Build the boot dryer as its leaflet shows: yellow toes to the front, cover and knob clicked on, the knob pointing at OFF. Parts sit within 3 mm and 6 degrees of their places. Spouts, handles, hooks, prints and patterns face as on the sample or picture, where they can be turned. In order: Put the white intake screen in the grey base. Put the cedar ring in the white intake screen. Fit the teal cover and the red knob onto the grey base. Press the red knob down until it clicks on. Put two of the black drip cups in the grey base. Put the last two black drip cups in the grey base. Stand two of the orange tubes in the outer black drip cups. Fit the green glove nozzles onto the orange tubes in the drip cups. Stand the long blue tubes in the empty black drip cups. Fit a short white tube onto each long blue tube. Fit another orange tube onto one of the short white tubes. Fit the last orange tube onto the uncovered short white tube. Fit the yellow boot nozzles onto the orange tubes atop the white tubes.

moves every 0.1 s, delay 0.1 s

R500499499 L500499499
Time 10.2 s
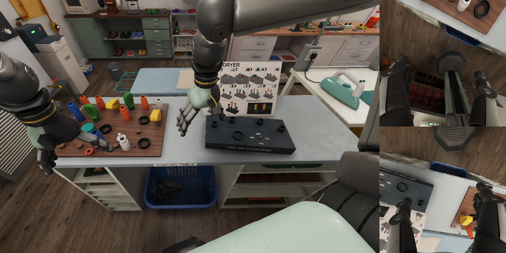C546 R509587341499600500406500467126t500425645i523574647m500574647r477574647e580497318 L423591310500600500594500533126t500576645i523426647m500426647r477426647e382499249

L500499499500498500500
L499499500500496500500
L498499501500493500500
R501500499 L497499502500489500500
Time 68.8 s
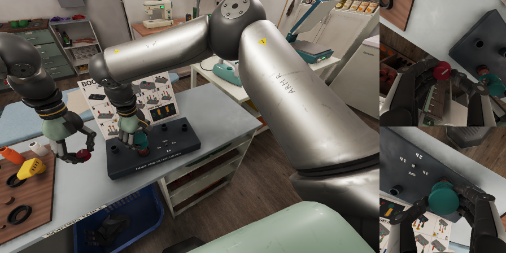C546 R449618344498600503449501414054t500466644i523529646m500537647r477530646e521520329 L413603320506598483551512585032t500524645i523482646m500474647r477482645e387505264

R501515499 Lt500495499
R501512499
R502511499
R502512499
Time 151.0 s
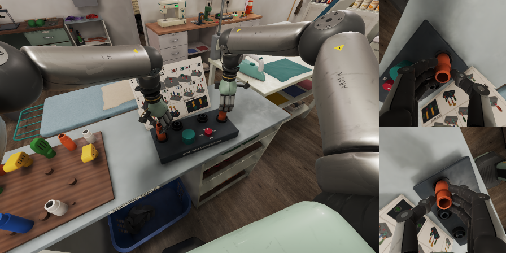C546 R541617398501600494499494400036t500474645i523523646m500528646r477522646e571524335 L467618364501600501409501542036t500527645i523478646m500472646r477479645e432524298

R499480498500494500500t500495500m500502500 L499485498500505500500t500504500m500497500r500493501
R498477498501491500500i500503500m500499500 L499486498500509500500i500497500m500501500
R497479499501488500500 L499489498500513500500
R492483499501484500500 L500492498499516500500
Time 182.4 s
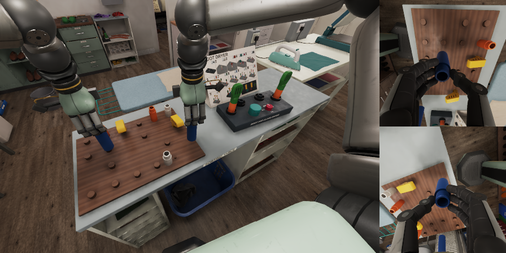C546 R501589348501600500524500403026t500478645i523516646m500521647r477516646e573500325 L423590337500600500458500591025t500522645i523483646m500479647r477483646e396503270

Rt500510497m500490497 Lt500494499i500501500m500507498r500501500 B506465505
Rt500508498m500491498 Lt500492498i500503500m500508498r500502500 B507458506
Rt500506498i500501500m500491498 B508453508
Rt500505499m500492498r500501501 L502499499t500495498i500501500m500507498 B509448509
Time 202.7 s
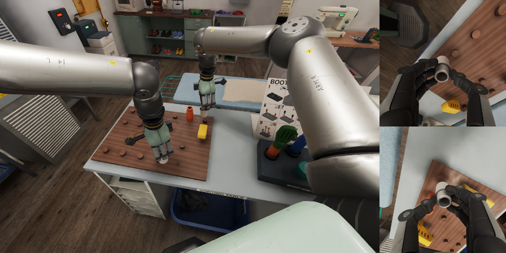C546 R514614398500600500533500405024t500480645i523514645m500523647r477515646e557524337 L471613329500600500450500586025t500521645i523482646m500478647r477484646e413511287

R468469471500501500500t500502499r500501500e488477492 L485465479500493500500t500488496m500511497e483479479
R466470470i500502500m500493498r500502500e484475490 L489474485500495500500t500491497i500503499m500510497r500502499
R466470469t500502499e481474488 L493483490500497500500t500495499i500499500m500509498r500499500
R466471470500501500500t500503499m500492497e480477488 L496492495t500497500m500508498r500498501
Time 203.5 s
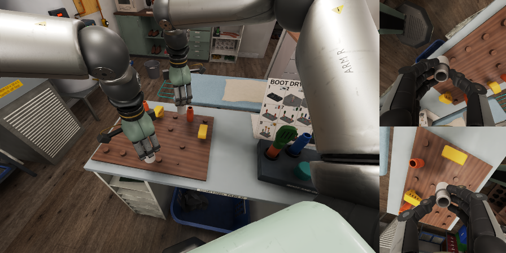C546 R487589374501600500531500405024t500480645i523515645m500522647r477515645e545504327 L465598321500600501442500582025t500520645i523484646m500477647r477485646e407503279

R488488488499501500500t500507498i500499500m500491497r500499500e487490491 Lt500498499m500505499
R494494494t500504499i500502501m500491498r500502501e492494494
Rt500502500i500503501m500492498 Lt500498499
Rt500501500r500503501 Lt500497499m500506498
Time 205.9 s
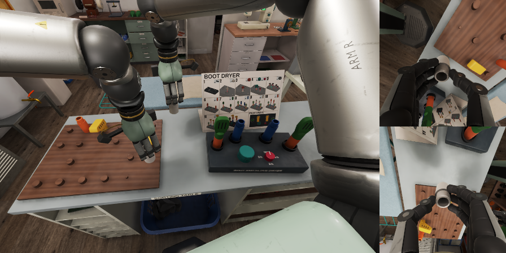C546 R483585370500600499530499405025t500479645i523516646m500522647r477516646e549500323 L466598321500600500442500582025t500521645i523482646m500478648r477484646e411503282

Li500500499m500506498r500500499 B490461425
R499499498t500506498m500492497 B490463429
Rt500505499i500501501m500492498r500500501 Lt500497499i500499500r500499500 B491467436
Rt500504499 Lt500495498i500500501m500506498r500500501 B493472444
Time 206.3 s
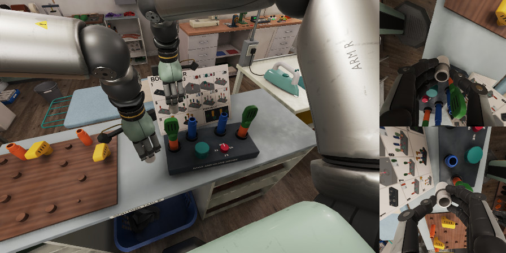C546 R482585370500600499530499405024t500481644i523514645m500523648r477515645e543501324 L465598321500600500442500582025t500521645i523483646m500478647r477484646e407503279

Ri500501500 Lt500493498i500502500m500507498r500502500 B495476454
Rt500503499i500501500r500501500 Lt500492498m500508498 B496482465
Rt500502499m500493498 Lt500493498 B497488476
Rt500501499i500502500m500494498r500502500 Lt500496499i500499500m500506498r500499500 B499495489
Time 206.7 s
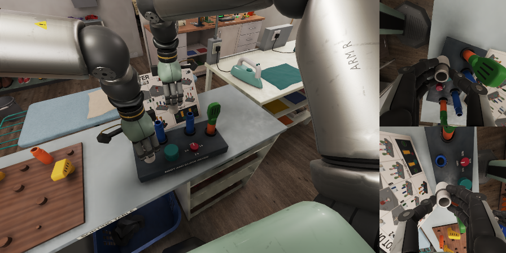C546 R482585370500600499530499405025t500480645i523516646m500522647r477515646e543501324 L465598321500600500442499582024t500520645i523484646m500478647r477485646e407503279

Lt500498499
Rt500504499i500501500m500492498r500501500
Rt500508498i500498500m500491498r500498500 Lt500499500m500506499
Rt500512496i500495499m500489497r500495499 Lt500497499m500507498
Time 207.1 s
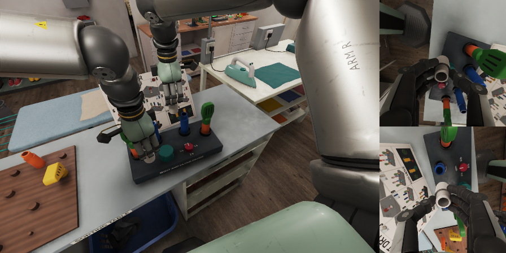C546 R482585370500600499530499405025t500479645i523517646m500522647r477517646e543501325 L465598322500600501442500582025t500520645i523483646m500478647r477485646e407503279

Rt500513496 Lt500494498i500501500m500508498r500501500
Rt500509497i500498499m500490497r500498499 Lm500507498
Rt500505499i500501500m500491497r500501500
Rt500502500i500502501m500491498r500503501 Lt500495499
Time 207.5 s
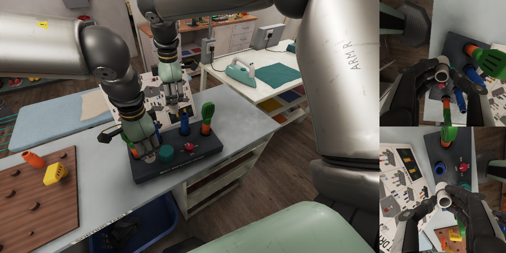C546 R482585370500600499530499405024t500482644i523513645m500523648r477513645e543501325 L465598322500600500442500582024t500520645i523484646m500478647r477485646e407503279

Rt500501500i500503501m500492498 Lm500506498
Ri500503501r500503501 L500499499t500496499
R505499501t500502499m500494498 L500498503i500499500r500499500
R511499503t500502499 L499496509t500497499
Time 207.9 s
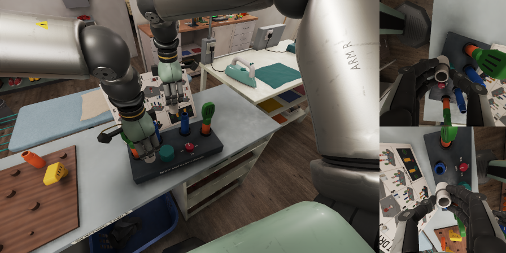C546 R483585370500600499530499405025t500480645i523516646m500522648r477516646e543501325 L466598322500600501442500582025t500520645i523484646m500478647r477485646e408503279

R517500506i500501500 L498493518t500498500m500505499
R520500508500499501500m500495499r500501500 L497490526
R519500507t500504499m500494498 L496488534500500499500t500497499m500506498
R516500505t500506499i500499500m500493499r500499500 L496486540m500506499
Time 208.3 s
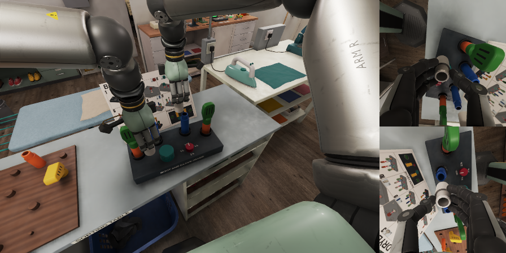C546 R490585374499600499531500405025t500479645i523517646m500522647r477517646e549501326 L464595331500600500442500582025t500521646i523483646m500478647r477484646e412503281

R509499503t500507498m500492498 L495485543500499499500t500497499i500499500m500505499r500499500
Rt500506498 L494485543500499499500
Rt500504499m500493498 L494486538e532501511
R500499498t500503499i500501500m500494498r500501500 L495488533t500496499m500506498
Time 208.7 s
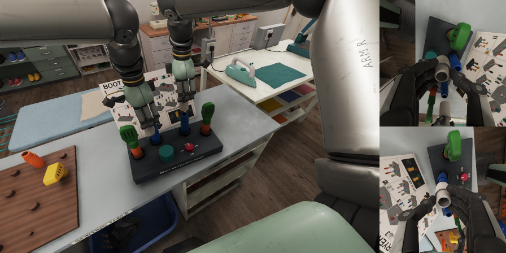C546 R493585375499600499531500405024t500480645i523516646m500522648r477516646e550501325 L462589350502600499441502581025t500521645i523482646m500478647r477484646e424503286

Rt500502499 L497491524501500499500i500501500r500501500
L498494515t500495498m500507498
Rt500502499r500501500 L498496507
Rt500503499 L499498501m500506498
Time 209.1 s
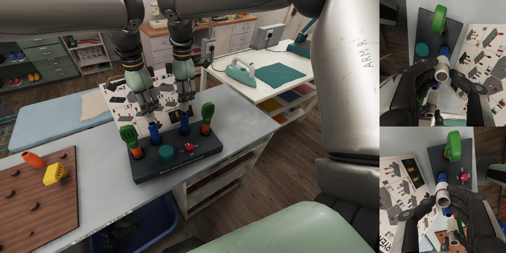C546 R493585375499600499531500405025t500479645i523517646m500522647r477517646e551501325 L460586360503600500442502581025t500521645i523483646m500478647r477484646e431505288

Rt500506499i500499500m500493498r500499500 Lt500496499m500506499
Rt500508498i500498500m500492498r500498500 Lm500507498
Lt500495499
Rt500505498m500493498
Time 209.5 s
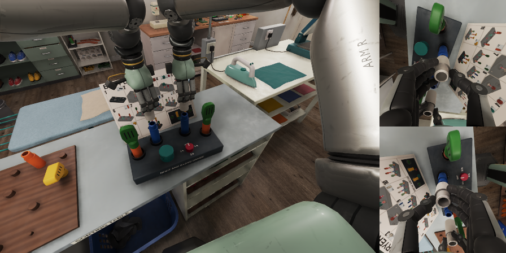C546 R493585375499600499531500405024t500480645i523516646m500522647r477516646e551501325 L461586361503600500442502581025t500520645i523483646m500478647r477484646e431505288

Rt500503499i500501500m500493498r500501500 Lt500496499m500506499
Rm500494498
Rt500502499i500502500 Lt500497499
Rr500501500 Lt500498499i500499500m500506498r500499500
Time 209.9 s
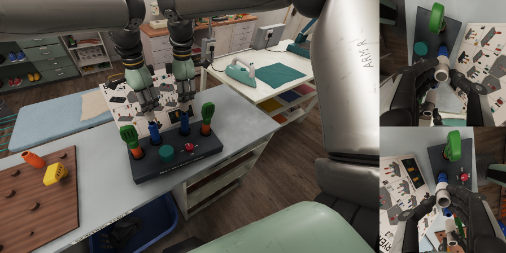C546 R493585375499600499531500405025t500479645i523516646m500522647r477516646e551501325 L461586360503600500441502581025t500520645i523483646m500477648r477484646e431505288

Rm500495499 Lm500505498
Rt500504499m500493499 Lm500505499
R499505499499500500500t500507498i500498499m500492498r500498499 L500505499t500496499m500506498
R499512499 L500512499t500493498i500502500m500507498r500502500
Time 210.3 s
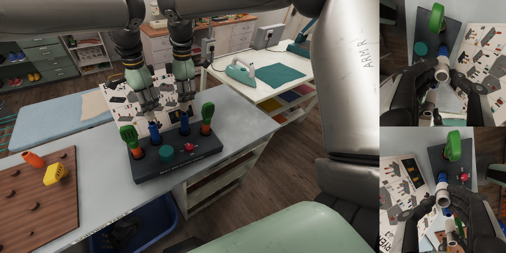C546 R493585375499600499531500405025t500479645i523517646m500521647r477517646e550501326 L461586361503600500441502581025t500521645i523482646m500478647r477484646e431505289

R499516499499500499500i500498500 L499517500t500492498m500508498
R500516499499500499500t500506498m500493498 L499517500
R500515499t500505499i500500501r500500501 L500516499500501500500t500494498m500507498
R500513498t500504499i500501500m500494498r500501500 L500513498t500497499i500499500m500506498r500499500
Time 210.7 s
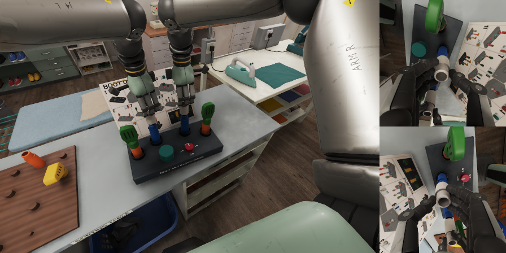C546 R493592375500600497531497405024t500480645i523515646m500522647r477515645e550505328 L461593361503600500442502581024t500519645i523484646m500477647r477485646e429509290

R500511498t500503499 L500511497t500498499
R500511498t500502499i500502500r500502500 L499511498
R500513498 L499513499t500499499i500499500m500505499r500499500
R500514499t500504499i500500501m500493498r500500501 L499513499t500497499m500505499
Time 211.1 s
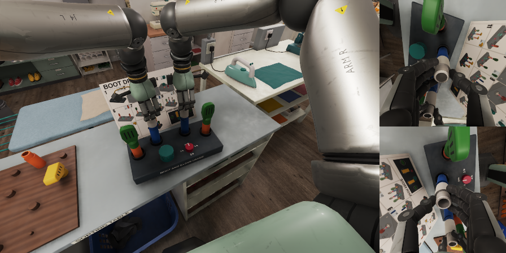C546 R493597376500600498531498405024t500479645i523517646m500521647r477517646e550507330 L461598361503600500442502582025t500521645i523483646m500478647r477485646e428511292

R500513499t500508498i500498500m500492499r500498500 L499512499t500494499i500501500m500507499r500501500
R499510499t500512496i500495499m500490498r500495499 L498510499t500490497i500503499m500508498r500503499
R499507499m500491498 L498507499t500488496i500504499m500510498r500504499
R500506499t500509497i500499499m500491498r500499499 L499506499t500491497i500502499m500509498r500502499
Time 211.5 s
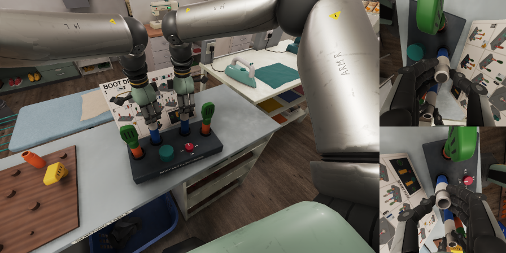C546 R493600376500600497531498405024t500480645i523514646m500521647r477514646e550509331 L461601361503600500442502582024t500520645i523484646m500478646r477486645e427513293

Rt500506498i500501500m500492499r500501500 Lt500493498m500508499
Rt500504499i500503500m500493499r500503500 Lt500494498i500499500r500499500
Rr500502501 Lt500495499
Rt500506498i500501500
Rt500509498i500499500m500491499r500499500 Lt500494498
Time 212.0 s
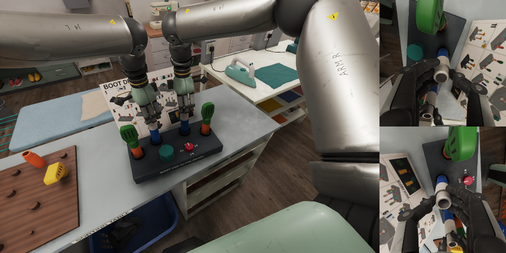C546 R493600376500600497531497405024t500480645i523515645m500522646r477516646e550509332 L461601362503600500442502582024t500520645i523485645m500478646r477487645e427513294

Rt500510497i500497500r500497499
hold
Rt500508498i500499500r500499500
Rt500506498m500492499 Lm500507499
R500503499t500503499m500497500 L499503499t500498499m500503500
R500500499t500499500m500500501 L499501499t500501500m500500501
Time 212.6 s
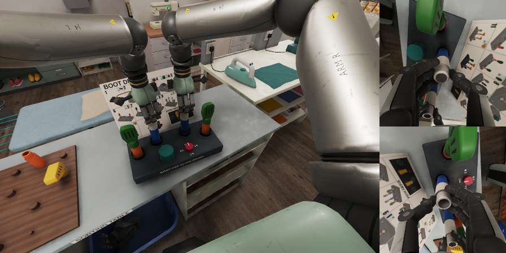C546 R493600376500600497531497405024t500480645i523513645m500522646r477514645e550509332 L461601362503600500442502582024t500520645i523485645m500478646r477486645e427513293

Ri500501500m500501500r500501500 L499500499i500499500m500499500r500499500
R500500498t500499500i500502500r500502500 Lt500501500i500498500r500498500
Rt500499500i500502500m500501500 Lt500501500m500499500
Rt500497500i500503500m500502500r500503500 Lt500503500i500497500m500498500r500497500
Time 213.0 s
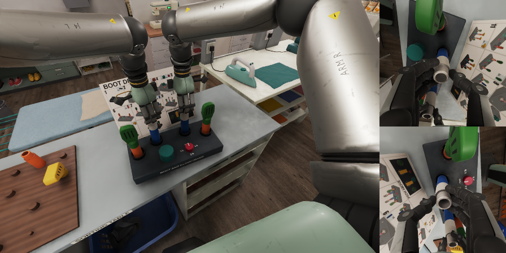C546 R493600375500600497531497405027t500479645i523514645m500524647r477515645e550509331 L461601361503600500442502582027t500521645i523484645m500476646r477485645e428513293

R499497498t500493500i500508500m500507500r500508500 L499496498t500508500i500493500m500493500r500492500
R499493498t500488500i500513501m500510500r500512501 L499492498t500511500i500488501m500489500r500487501
R500486498500498500500i500513501r500513501 L500482498i500489501r500487501
R500480498501496500500t500494500m500504500 L500473498i500492501m500496500r500491501
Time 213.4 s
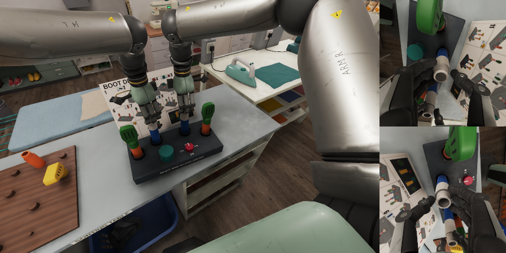C546 R493598375500600497531497405041t500471645i523524646m500531647r477523646e551507330 L461599361503600500442502582042t500528645i523476646m500468646r477476646e428511291

R500477498501495500500i500505500m500500499 L497467497501499500500m500501500
R500477498501494500500m500498500 L492465495500498500500
R499482498501494500500e495489492 L481473491500498500500m500503500
R499487499501494500500r500501500 L471485488500498501500i500499500
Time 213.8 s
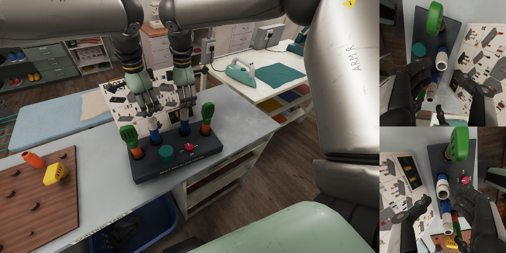C546 R493589375500600499539499408046t500468645i523530646m500532646r477530646e550502326 L458585360503600500441501581047t500532645i523470646m500467646r477470646e427504287

R499493499 L460498485e472493487
R499497499501499500500 L452507482500498500500e464497486
L449512480500498500500
L449514480
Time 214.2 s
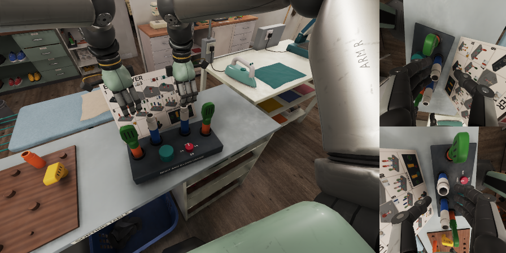C546 R493587375500600500543500410046t500468645i523530646m500531647r477531646e550500325 L441585354502600501438501579046t500532645i523470646m500469646r477470646e412502280

L449513480500499501500
L450513480499498501500
L450513480499498500500
L450513480500498500500
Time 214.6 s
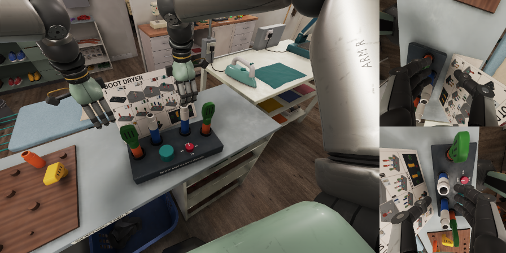C546 R493586375500600500543500410046t500468645i523530646m500531647r477531646e550500325 L419591346502600500437501578046t500532645i523470646m500469646r477470646e396504272

L450513480500498501500e475506482
L450513480500498501500e479505483
L451512481500498501500
L451513481500498501500
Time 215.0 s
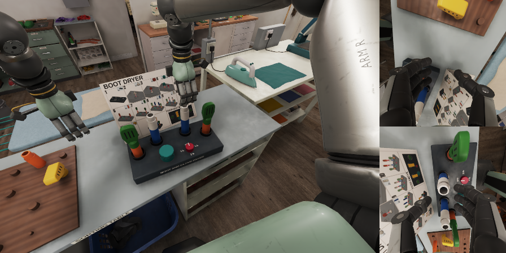C546 R493587375500600500543500410046t500468645i523530646m500531647r477531646e550500325 L397597338501600500435501576046t500532645i523470646m500469646r477470646e385506263

L451513481e478516486
L450513481500498500500e479518487
L451513481500498500500
L450513480500498501500
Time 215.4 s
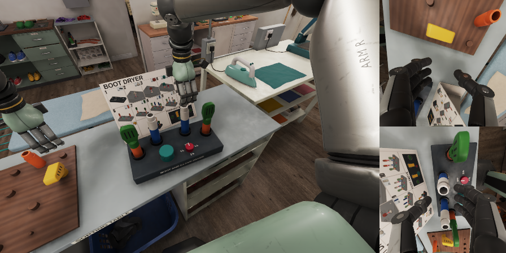C546 R493587375500600500543500410046t500468645i523530646m500531647r477531646e550500325 L375603330502600500433501574046t500532645i523470646m500469646r477470646e376513255

L451512481500498501500e486516491
L452512481500498501500e487518493
L456512482
L460511484499499501500
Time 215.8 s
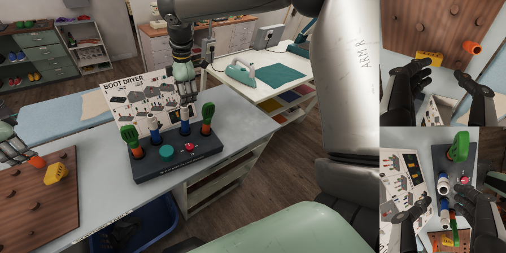C546 R493587375500600500543500410046t500468645i523530646m500531647r477531646e551501326 L353609322501600500431500572046t500532645i523470646m500469646r477470646e370519250

L470506488500499501500e495513502
L481504492500499501500e496512502
L491502495
L498499498
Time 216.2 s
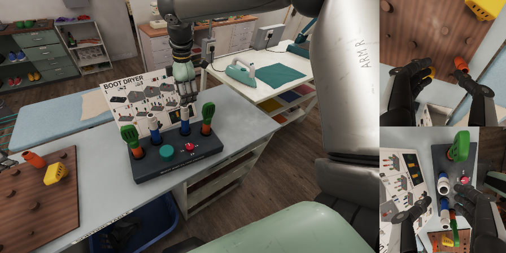C546 R493587375500600500543500410046t500468645i523530646m500531647r477531646e551501326 L341613318500600500430500571046t500532645i523470646m500469646r477470646e368523250

hold
hold
L502499499
hold
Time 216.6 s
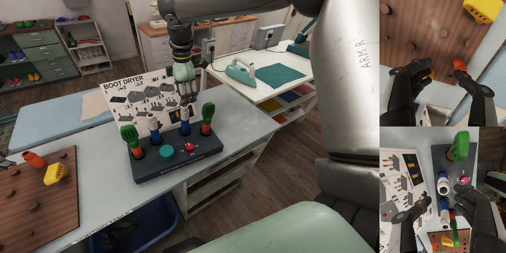C546 R493587375500600500543500410046t500468645i523530646m500531647r477531646e551501326 L341613318500600500430500571046t500532645i523470646m500469646r477470646e368523250

R502500499
R503500499
hold
hold
hold
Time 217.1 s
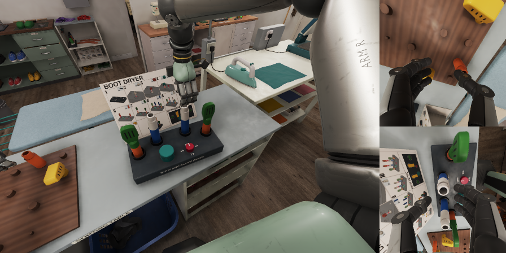C546 R493587375500600500543500410046t500468645i523530646m500531647r477531646e551501326 L341613318500600500430500571046t500532645i523470646m500469646r477470646e368523250

hold
R502500499
Re497500504 L502500499e501499505
Re497497505 Le500496505
R501500499e497495505 Le499495505
Re497495506 L501499499e499494505
Re498494507 Le499493505
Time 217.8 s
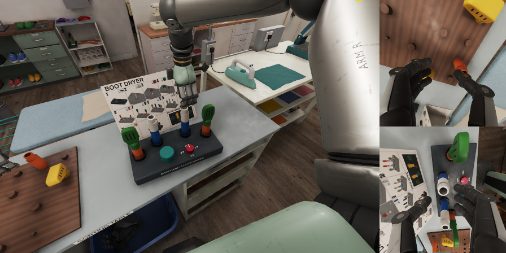C546 R493591375500600500543500410046t500468645i523530646m500531647r477531646e551502327 L341617318500600500430500571046t500532645i523470646m500469646r477470646e368525250

Re498492507 Le499492506
R502501499e498492507 Le499491506
Re497492507 Le499491506
Re497492507 Le500491506
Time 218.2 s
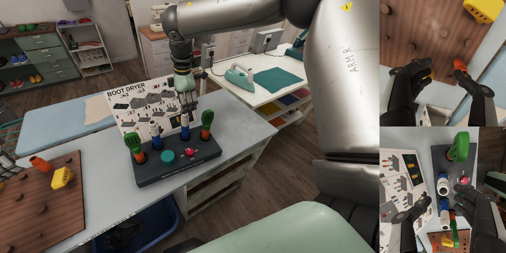C546 R493599375500600500543500410046t500468645i523530646m500531647r477531646e552506330 L341625318500600500430500571046t500532645i523470646m500469646r477470646e367528251

Re497493507 Le500492507
Re497492507 Le500492507
Re497492507 Le500491507
R502499499e496491507 Le501490508
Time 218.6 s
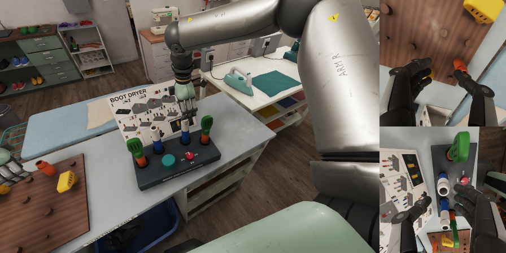C546 R493608375500600500543500410046t500468645i523530646m500531647r477531646e552510332 L341634317500600500430500571046t500532645i523470646m500469646r477470646e366533252

Re496493506 Le501492508
R502499499e496495504 Le501494507
R502499499e496497503 L501498499e502496506
Re496498503 Le502497505
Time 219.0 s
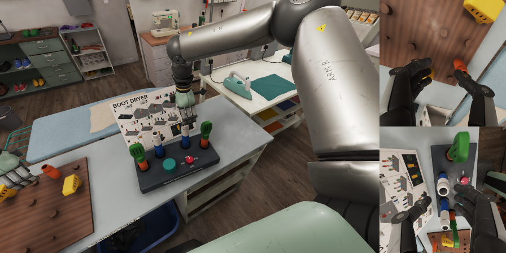C546 R493616375500600500543500410046t500468645i523530646m500531647r477531646e552514334 L341641317500600500430500571046t500532645i523470646m500469646r477470646e366537253

R501498499
hold
hold
hold
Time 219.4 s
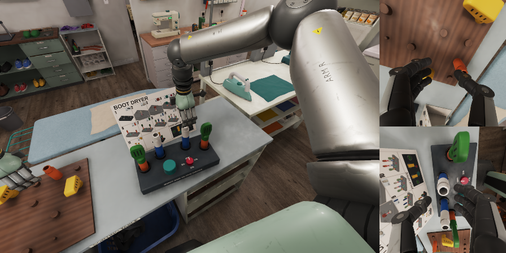C546 R493617375500600500543500410046t500468645i523530646m500531647r477531646e552515334 L341643317500600500430500571046t500532645i523470646m500469646r477470646e366538253

L496498497
L489498495e499510502
L483498492e498513501
L480498491e499512502
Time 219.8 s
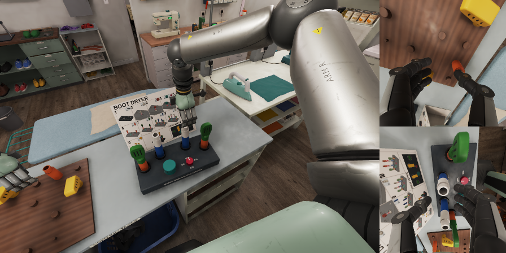C546 R493617375500600500543500410046t500468645i523530646m500531647r477531646e552516334 L336643316500600500430500571046t500532645i523470646m500469646r477470646e365541252

L481498493e501511505
L486499493e500510503
L494498496
L499498498
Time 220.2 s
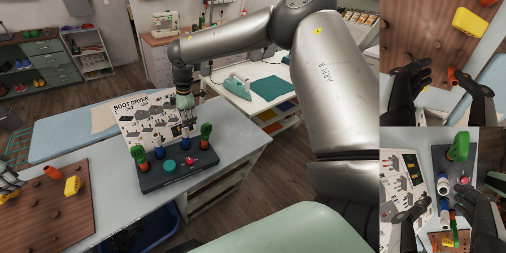C546 R493617375500600500543500410046t500468645i523530646m500531647r477531646e552516334 L330643313500600500430500571046t500532645i523470646m500469646r477470646e365544252

hold
hold
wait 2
L503498499
L504498500
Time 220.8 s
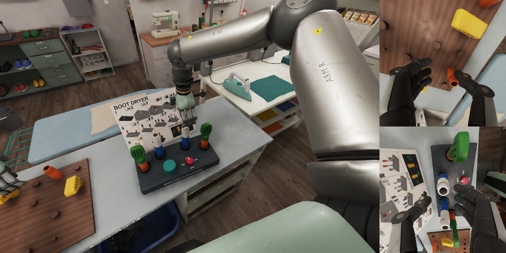C546 R493617375500600500543500410046t500468645i523530646m500531647r477531646e552516334 L329643314500600500430500571046t500532645i523470646m500469646r477470646e365544252

hold
hold
hold
B500502501
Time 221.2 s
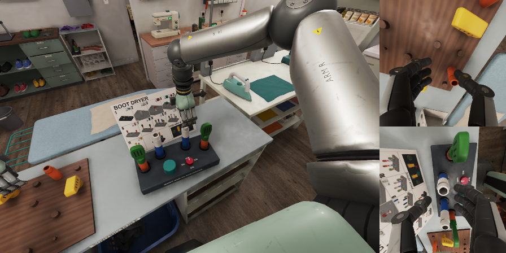C546 R493617375500600500543500410046t500468645i523530646m500531647r477531646e552516334 L330643314500600500430500571046t500532645i523470646m500469646r477470646e365544252

B500509507
B501520515
B501531523
L495502496 B501540530
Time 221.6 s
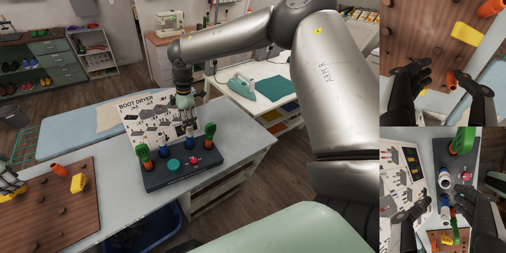C546 R492617375499600500543500409046t500468645i523530646m500531647r477531646e549516333 L329642314499600500430500571046t500532645i523470646m500469646r477470646e362544251

B501548536
B501555541
B500559544
B500559544
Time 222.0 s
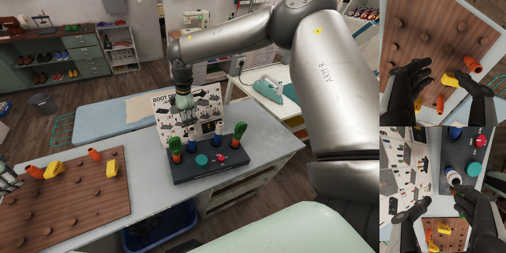C546 R493617375500600500543500410046t500468645i523530646m500531647r477531646e552516334 L330643313500600500430500571046t500532645i523470646m500469646r477470646e365544251

B500558544
B500555542
B500551540
B501544534
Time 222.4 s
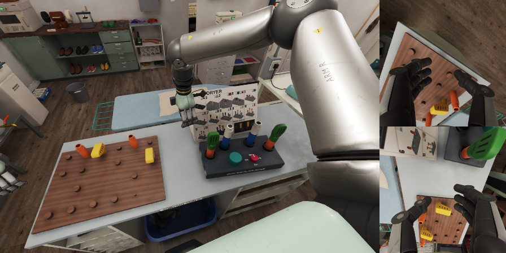C546 R494617375500600500543500410046t500468645i523530646m500531647r477531646e553516334 L330643314500600500430500571046t500532645i523470646m500469646r477470646e366544252

B501537528
B501527520
B500516512
B501507506
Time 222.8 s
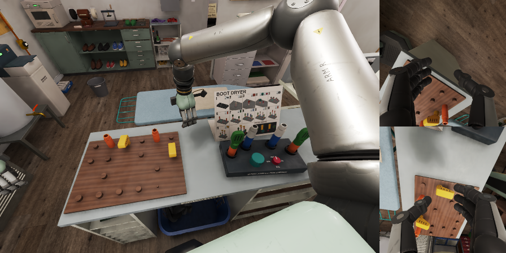C546 R495617376501600500543500409046t500468645i523530646m500531647r477531646e555516335 L331643314501600500430500571046t500532645i523470646m500469646r477470646e367543253

B503508506
B507516513
L498501499500499500500 B512529523
B516540531
